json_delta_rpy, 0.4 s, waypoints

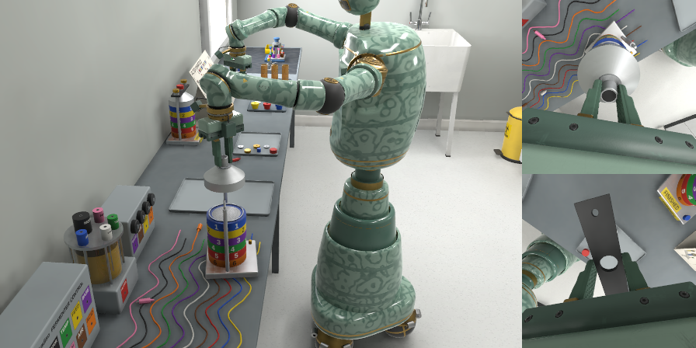R 523 -169 292, 0 1 -100, 81 -59 -1, 39. L 449 618 331, -2 1 -100, -72 -69 1, 23. Base. Camera 217 1857 920, 10 -89 -45, -99 -10 -1

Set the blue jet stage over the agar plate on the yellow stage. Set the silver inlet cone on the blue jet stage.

{"right": {"position": {"x": -0.2, "y": 0.0, "z": 0.3}, "grip": 0.01}, "left": {"position": {"x": -1.0, "y": -0.7, "z": -57.0}, "rotation": {"roll": -0.4, "pitch": 0.4, "yaw": 0.1}, "grip": 0.12}}
